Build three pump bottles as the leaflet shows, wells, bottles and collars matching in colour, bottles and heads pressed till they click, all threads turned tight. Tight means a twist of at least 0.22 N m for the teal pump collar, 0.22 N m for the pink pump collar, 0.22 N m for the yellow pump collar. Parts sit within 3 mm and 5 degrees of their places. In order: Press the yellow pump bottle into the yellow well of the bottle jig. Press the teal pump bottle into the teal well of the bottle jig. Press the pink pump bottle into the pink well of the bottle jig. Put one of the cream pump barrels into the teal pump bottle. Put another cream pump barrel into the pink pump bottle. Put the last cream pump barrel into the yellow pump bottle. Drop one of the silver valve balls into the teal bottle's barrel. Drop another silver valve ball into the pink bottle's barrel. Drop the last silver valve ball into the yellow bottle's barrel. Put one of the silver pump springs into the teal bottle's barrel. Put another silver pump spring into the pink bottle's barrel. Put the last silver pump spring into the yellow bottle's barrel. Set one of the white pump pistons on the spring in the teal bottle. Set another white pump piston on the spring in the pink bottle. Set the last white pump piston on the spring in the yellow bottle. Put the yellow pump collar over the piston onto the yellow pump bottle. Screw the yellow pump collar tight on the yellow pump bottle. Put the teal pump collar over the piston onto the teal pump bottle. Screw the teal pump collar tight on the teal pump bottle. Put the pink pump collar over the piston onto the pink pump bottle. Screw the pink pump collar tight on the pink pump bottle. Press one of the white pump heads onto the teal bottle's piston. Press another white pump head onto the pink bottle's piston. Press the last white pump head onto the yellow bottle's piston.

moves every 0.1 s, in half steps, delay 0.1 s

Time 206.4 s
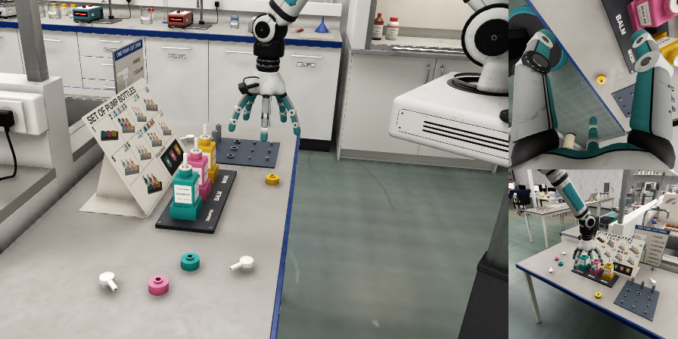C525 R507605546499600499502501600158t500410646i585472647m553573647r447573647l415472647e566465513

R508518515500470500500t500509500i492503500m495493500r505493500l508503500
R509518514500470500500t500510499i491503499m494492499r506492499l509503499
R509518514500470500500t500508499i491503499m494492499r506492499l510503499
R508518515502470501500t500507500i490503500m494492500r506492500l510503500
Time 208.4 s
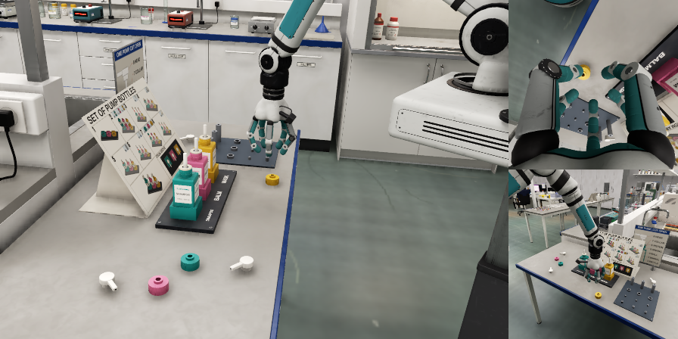C525 R513628562500600500409500542053t500461646i531490646m519526646r481526646l469490645e559480527

R507520513500470500500t500504500i498501500m498498500r501498500l503501500
R507520513500470500500t500497502i510497504m506509504r494509504l490497504
R507518513502472501500t500499501i506498502m504505502r496505502
R509518514502472501500
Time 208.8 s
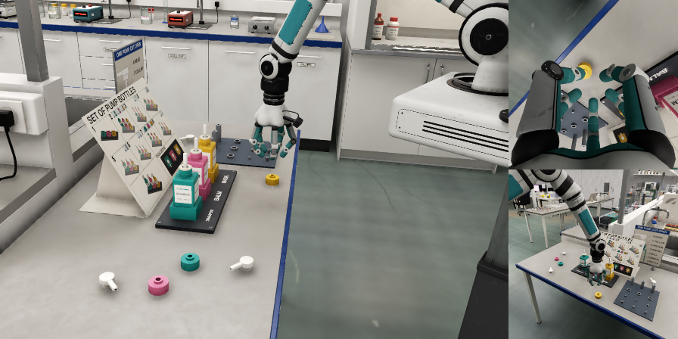C525 R514632565501600500402501520048t500466646i529491646m518525646r482525646l471491646e558484530

R509520514500470500500
R507520513500470500500
R507520513499470502500
R507520513499470502500
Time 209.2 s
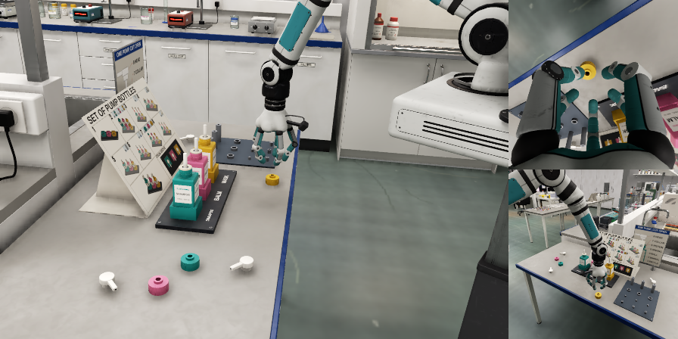C525 R515637568501600500400501500053t500465647i533489646m520528647r480528647l467490647e557488533

R508522511502472501500
R506520510502472501500
R505520507500470500500
R505520507500472500500
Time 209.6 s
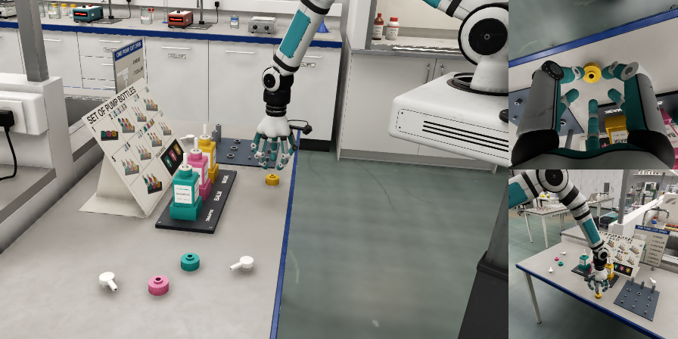C525 R516642571500600500403500474054t500465647i533489646m520528647r480528647l467490647e557492535

R504512505500484500500
R502502501
hold
hold
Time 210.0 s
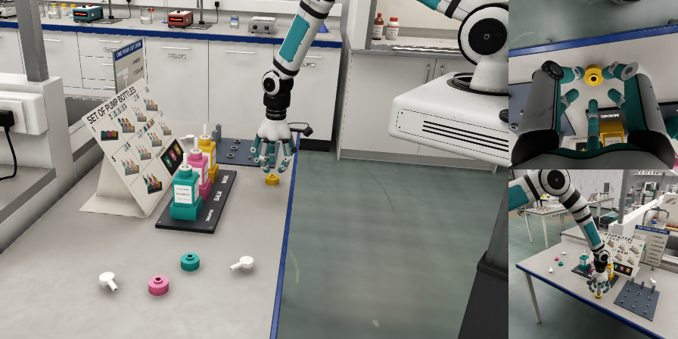C525 R516645572500600500407500464054t500465647i533489646m520528647r480528647l467490647e556495536

hold
hold
R503522499502498501500
R503544499
R503550499
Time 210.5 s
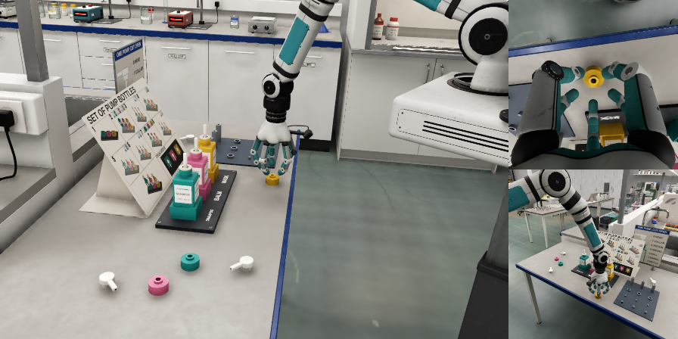C525 R516648571500600500407500464054t500465647i533489646m520528647r479528647l467490647e556496537

R503542499
R503524499
hold
R503498499
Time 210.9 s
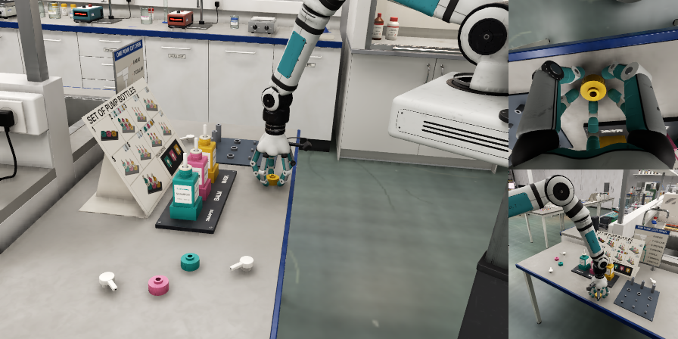C525 R516656572500600500407500464054t500465647i533489646m520528647r479528647l467490647e554504539

Rt500502500i499500500m499498500r501499500l502500500
Rt500505500i495501500m497495500r503496500l506502500
Rt500508500i492503500m495493500r505493500l509503500
Rt500507500i490503500m496496500r506492500l506502500
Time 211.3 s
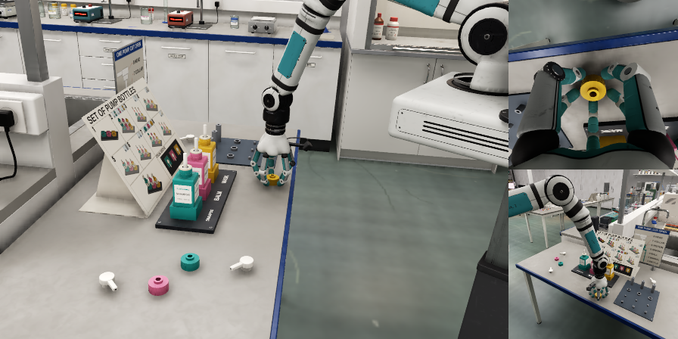C525 R516656571500600500407500464047t500468647i531490647m519525647r481526647l470490647e554504538

Rt500505500i495502500m496495500r503496500l506502500
Ri499500500m498498500l502500500
Rt500505497i493502496m495493496r504494496l508503496
Rt500509495i486505493m491488492r509488493l515505492
Rt500513494i482506491m489484490r511485491l519506490
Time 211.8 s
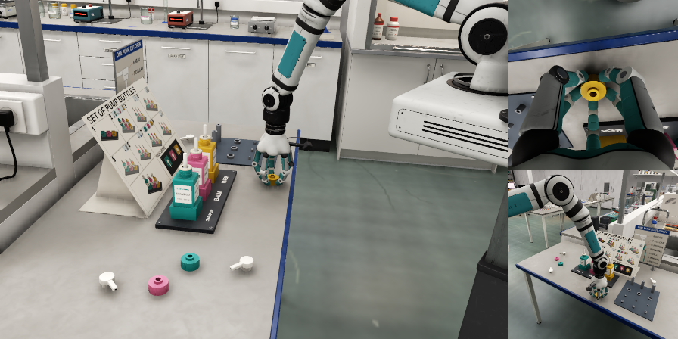C525 R516656571500600500407500464037t500473647i526492647m516522647r484521647l475492647e554504538

hold
Ri483506491
Rt500511495
hold
R500494500499498502500
R497470501499484502500
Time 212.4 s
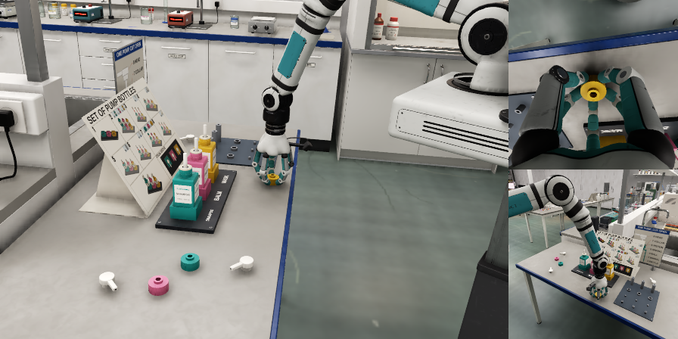C525 R516656571500600500407500464035t500475646i525492646m515521646r485520646l476492646e554504538

R491442500500468500500
R473422499500448500500
R457414500500432500500
R444412502500426500500
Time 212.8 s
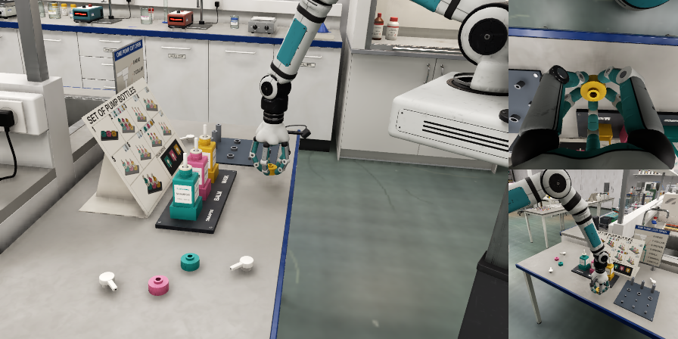C525 R514647571499600500415500448035t500475646i525492646m515521646r485520646l476492646e555496536

R440414502500426500500
R436416500500426500500
R435418499500426500500
R434422501500426500500
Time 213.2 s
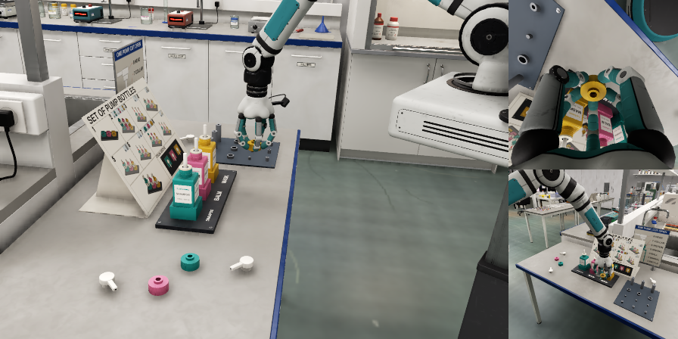C525 R499626571499600500463500407035t500475646i525492646m515521646r485520646l476492646e555488530

R434422501499426502500
R432422500499426502500
R429424501500426500500
R427430501500428500500
